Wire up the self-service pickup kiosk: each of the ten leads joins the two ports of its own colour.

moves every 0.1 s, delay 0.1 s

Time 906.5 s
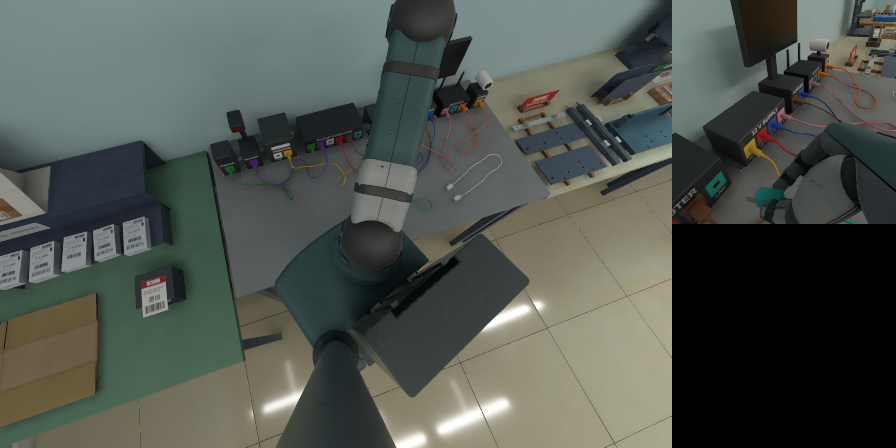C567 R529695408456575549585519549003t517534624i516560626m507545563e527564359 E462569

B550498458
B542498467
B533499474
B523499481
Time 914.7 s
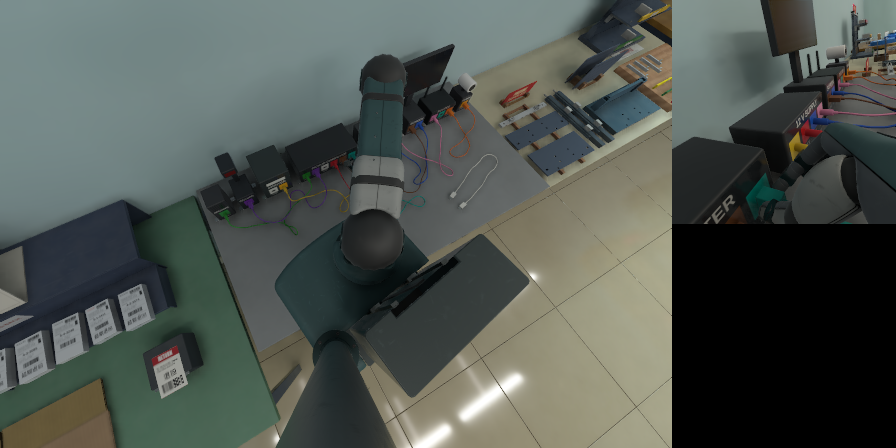C567 R515716409452561563579499561005t517533624i516560625m507545563e520601374 E462569

R501498498t499495500i500505500m500498503
R503495495500501500500m500499504
R505493493t499498500m499499507
R506493492500502500500t499500500m499500504
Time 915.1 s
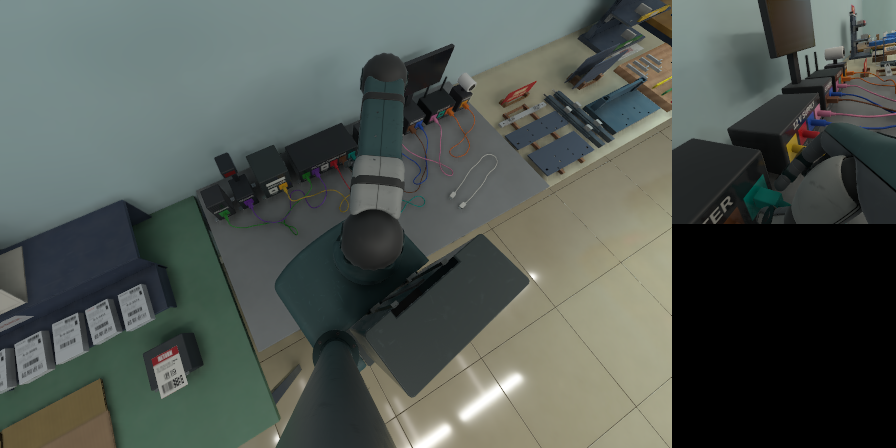C567 R516715407452561564580499560012t516528624i516565625m507544566e521600374 E462569

R507490489500502500500
R509488487500503500500m500500502
R509487486500503500500
R508488487500503500500m500500502
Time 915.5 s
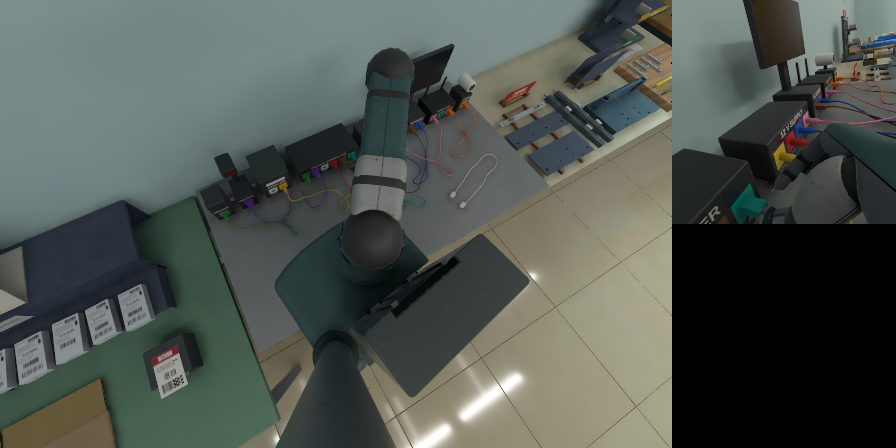C567 R519711403455561565582499558012t515528624i516566625m506544570e523597373 E462569

R507489489m500500502
R506491491501502500500m500500502
R504495495m500500502
R501498498m500500502
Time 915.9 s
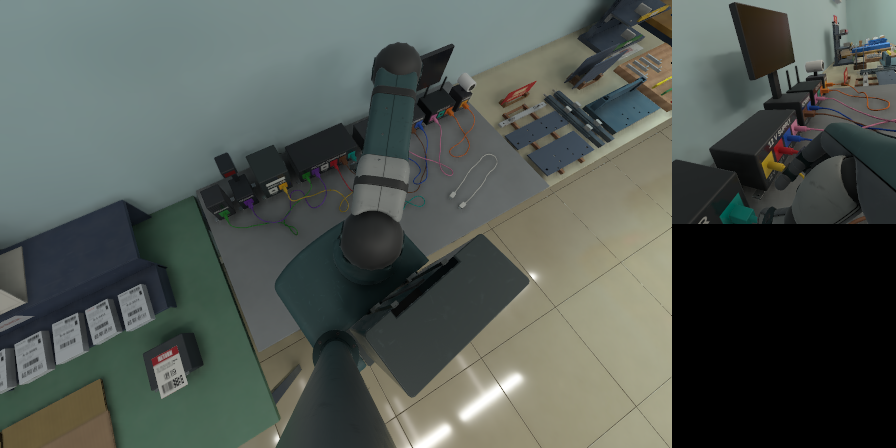C567 R522707398457560567584499555012t515528624i516566625m506543573e526594372 E462569

R500500500
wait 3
B499500502
B497500509
B494500519
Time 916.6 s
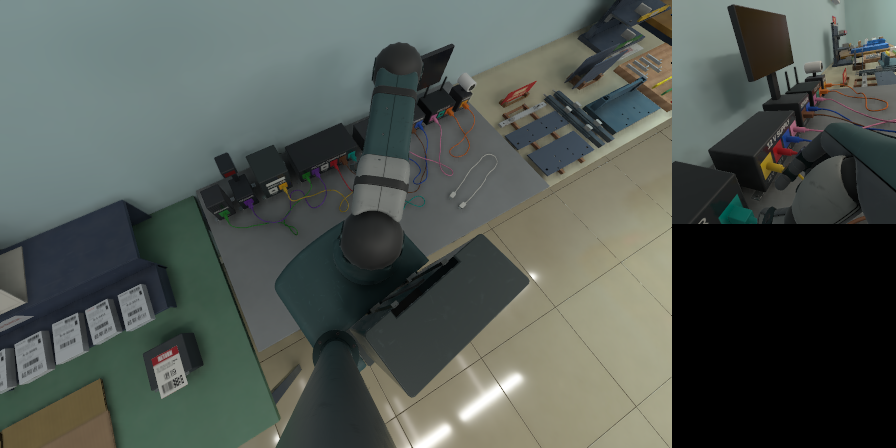C567 R522707398457560567584499555012t515528624i516566625m506543574e526594372 E462569

B491500530
B488500539
R499500499 B485499548
B482499556
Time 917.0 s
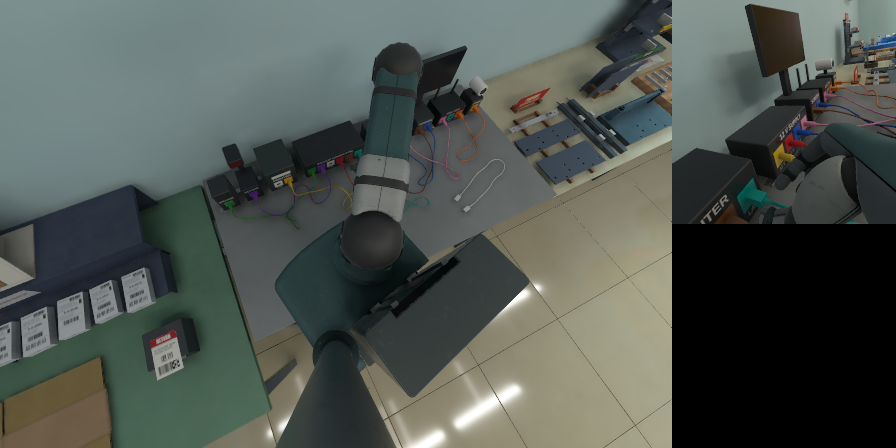C567 R522707398457560567584499555012t515528624i516566625m506543574e526594372 E462569

B480499563
B478499569
B477498575
B475498580
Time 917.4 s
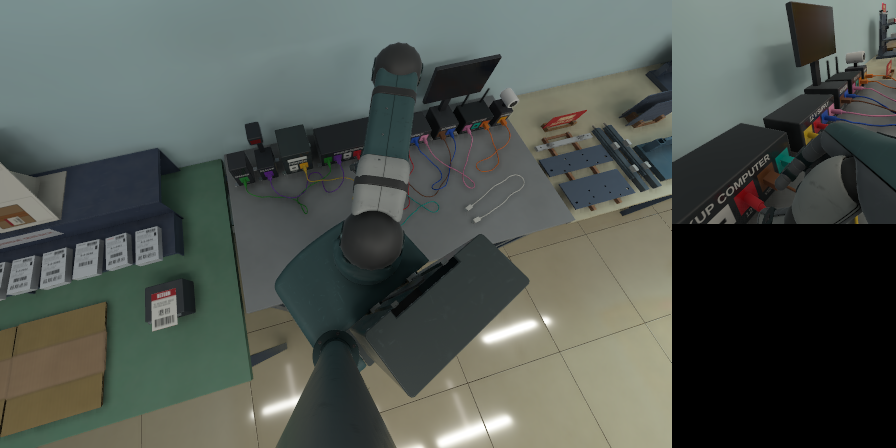C567 R522707398457560567584499555012t515528624i516566625m506543574e526594372 E462569

R499499500 B474498582
B473498584
R500500500 B473498585
B473498585
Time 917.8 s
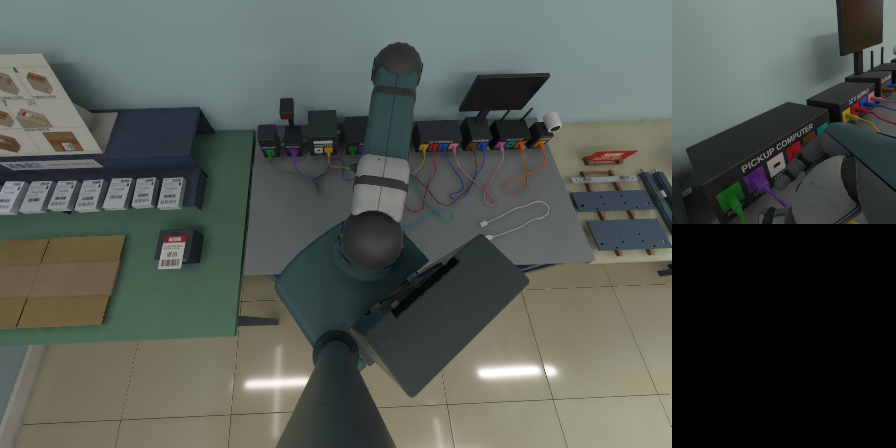C567 R521706398457560567583499555012t515528624i516566625m506543574e526593372 E462569

B474498583
B475498580
B476498576
B478498570
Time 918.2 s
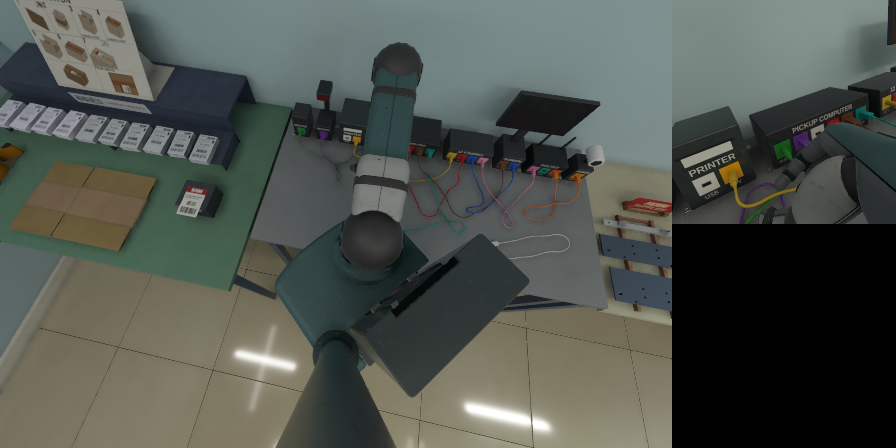C567 R521706398457560567584499555012t515528624i516566625m506543574e524594371 E462569

B480498563
B483499555
B485499547
R500500500 B488499539
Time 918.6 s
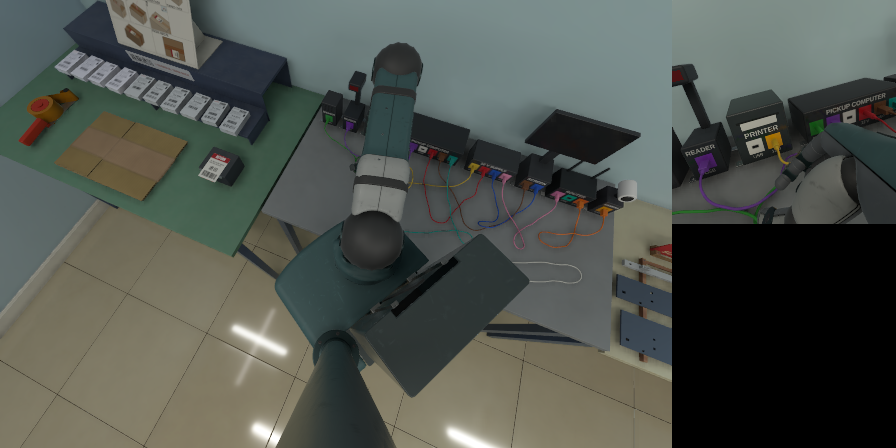C567 R521707398457560567584499555012t515528624i516566625m506543574e526594372 E462569

B491499530
R501500500 B494499520
B497499510
hold
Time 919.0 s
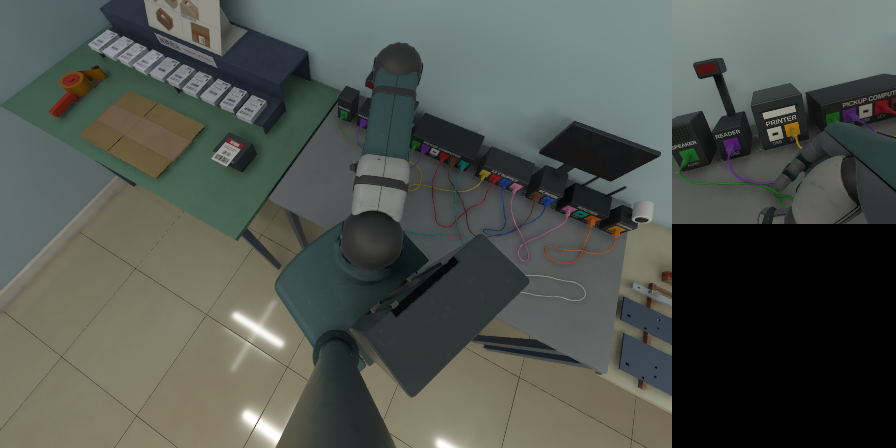C567 R522706398457560567584499555012t515528624i516566625m506543574e526594372 E462569

hold
B500500500
B496500503
B489500508
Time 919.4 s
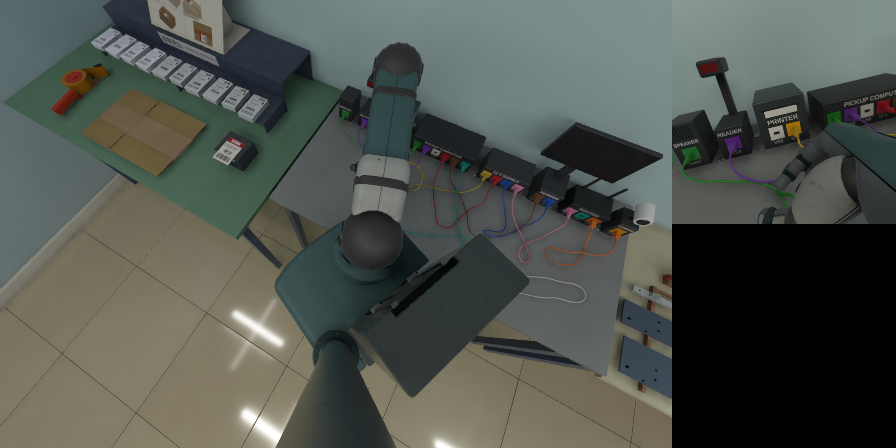C567 R522707398457560567584499555012t515528624i516566625m506543574e526594372 E462569

B479500515
B469500520
B460499526
B452499532
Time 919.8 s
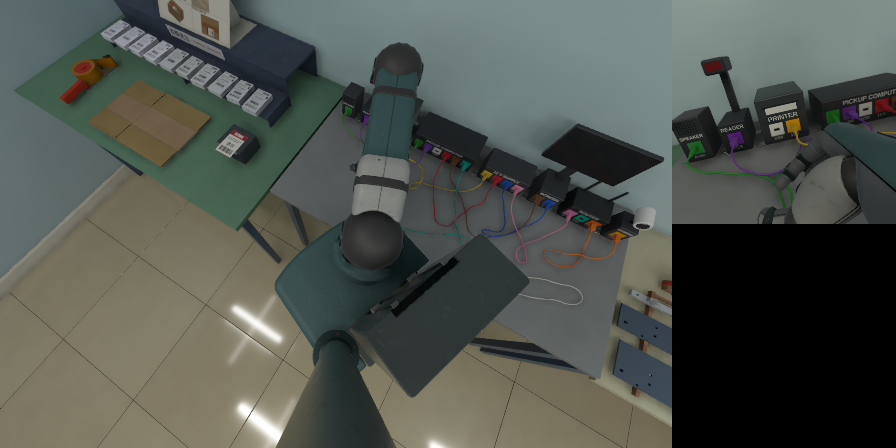C567 R522707398457560567584499555012t515528624i516566625m506543574e527594371 E462569

B445498538
R500500499 B439498542
B434498546
B430497549
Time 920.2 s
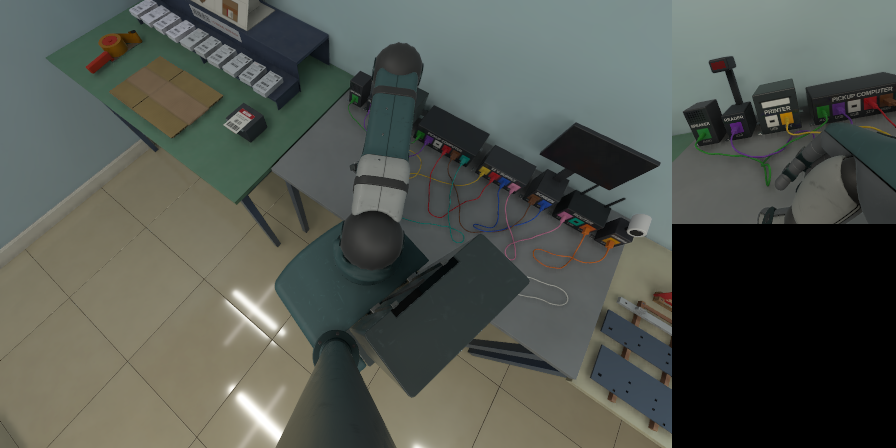C567 R522707398457560567584499555012t515528624i516566625m506543574e527594369 E462569

R500499500 B428497553
B427497553
B428497551
B429496552
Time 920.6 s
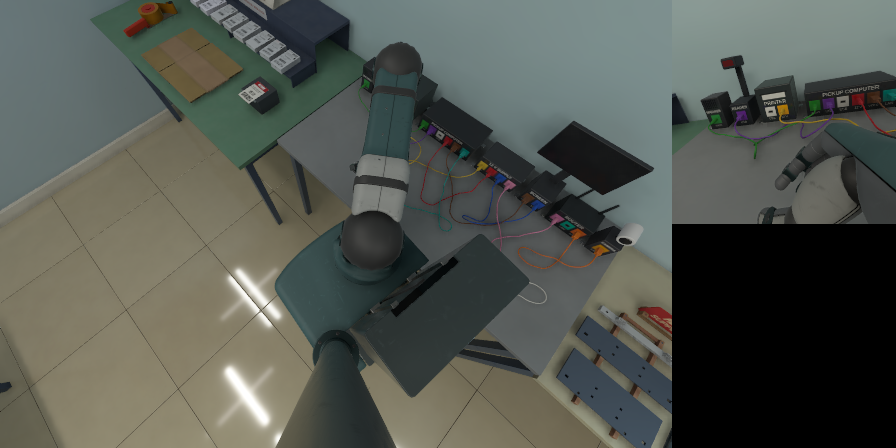C567 R522706398457560567584499555012t515528624i516566625m506543574e526594372 E462569

B432497550
B436497544
B442498541
B449498537
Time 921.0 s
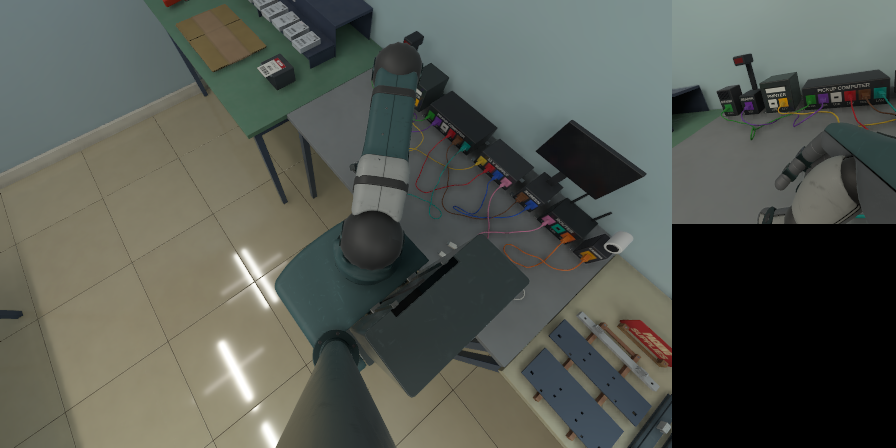C567 R522706398457560567584499555012t515528624i516566625m506543574e526594372 E462569

B456498531
B465499525
B474499518
R501501501 B483499511
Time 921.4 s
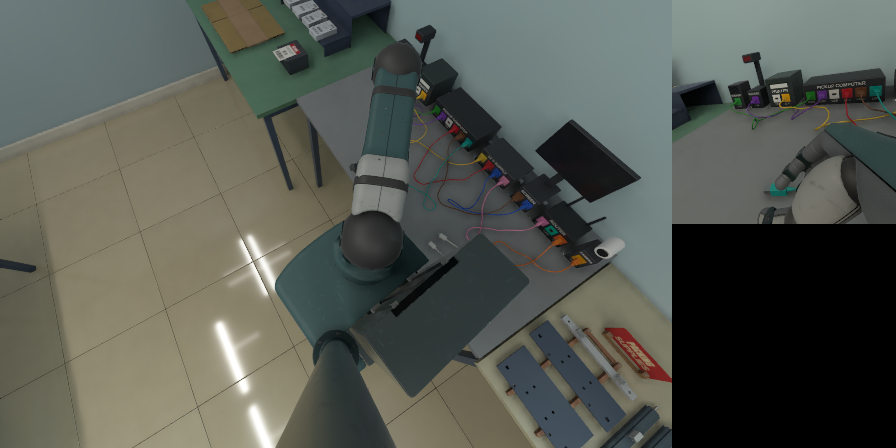C567 R521706398457560567584499555012t515528624i516566625m506543574e526594372 E462569

R500501501
hold
hold
hold
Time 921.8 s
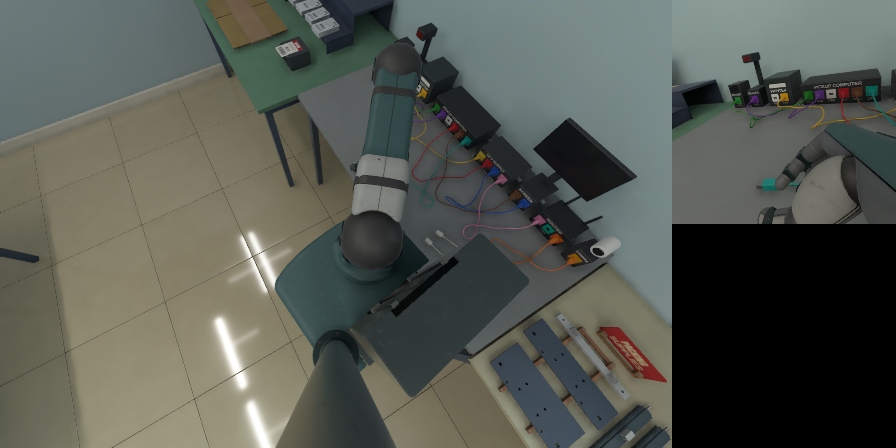C567 R522706398457560567584499555012t515528624i516566625m506543574e526594372 E462569

hold
hold
hold
hold
